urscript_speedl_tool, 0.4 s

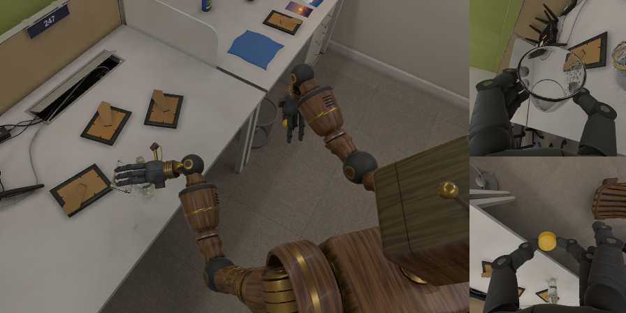R 293 1050 894, 0 100 0, 29 0 -96, 24, tips 0 -22 144, 23 78 146, 0 19 146, -23 78 146. L -261 1092 648, -93 36 -2, 31 83 47, 67, tips 0 45 145, 23 -39 146, 0 -39 146, -23 -38 147. Camera 2086, 8 82 57, 100 -9 0

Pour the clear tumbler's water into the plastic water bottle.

speedl(in_tool([0.008, -0.003, 0.000, 0.00, 0.00, 0.01]), a=5) # right
rq_move(237) # right
set_thumb([0.000, 0.000, 0.000]) # right
set_index([0.000, 0.000, 0.000]) # right
set_middle([0.000, 0.000, 0.000]) # right
set_ring([0.000, 0.000, 0.000]) # right
speedl(in_tool([-0.038, 0.015, 0.022, -0.33, 0.10, -0.62]), a=5) # left
rq_move(150) # left
set_thumb([0.000, 0.000, 0.000]) # left
set_index([0.000, 0.000, 0.000]) # left
set_middle([0.000, 0.000, 0.000]) # left
set_ring([0.000, 0.000, 0.000]) # left
